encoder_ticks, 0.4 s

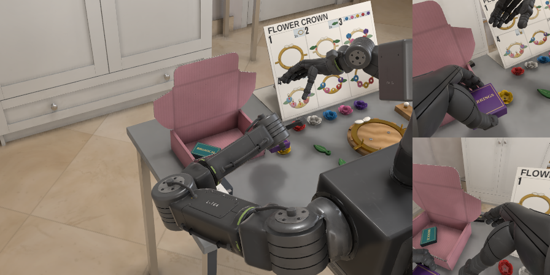R joints 63 53 -53 95 80 -54 48, 608 -186 201, 1 64 -77, 100 -1 0, 81, tips 12 -11 103, 17 89 104, 3 89 105, -11 90 102, -23 88 86. L joints 67 21 -78 105 31 -64 91, 531 -86 108, 6 -48 -88, -99 6 -10, 53, tips 13 -8 105, 18 -73 106, 3 -73 105, -11 -73 102, -23 -70 92. Torso joints 597. Base. Camera -352 608 1007, 68 -37 -63, -47 -88 1
2770,2656,1444,3129,2963,1437,2595,81,12,-11,103,17,89,104,3,89,105,-11,90,102,-23,88,86,2805,2292,1156,3239,2402,1320,3083,53,13,-8,105,18,-73,106,3,-73,105,-11,-73,102,-23,-70,92,597,0,0,2048

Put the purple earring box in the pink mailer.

2768,2657,1444,3129,2962,1439,2594,81,12,-11,104,17,89,104,3,89,105,-10,90,102,-23,88,86,2853,2263,1186,2993,2530,1449,2923,38,13,-27,102,18,-63,105,3,-68,105,-10,-70,102,-23,-70,92,599,0,0,2048
